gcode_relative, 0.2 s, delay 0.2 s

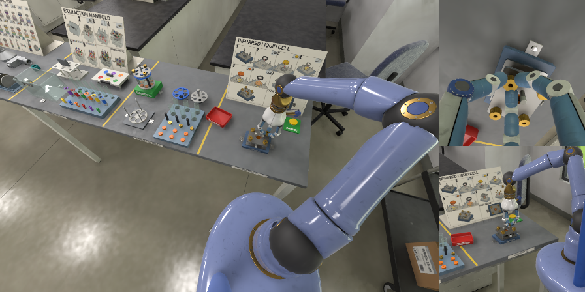R 508 34 69, -1 1 -100, -96 27 1, 13, tips 0 -15 147, 11 6 146, -13 7 147. Base. Camera 9 163 703, 52 10 -85, 18 -98 0

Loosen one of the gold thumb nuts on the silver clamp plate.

G91 G1 X-0.2 Y0.9 Z4.4 A0.0 B0.0 C0.0 S0.0
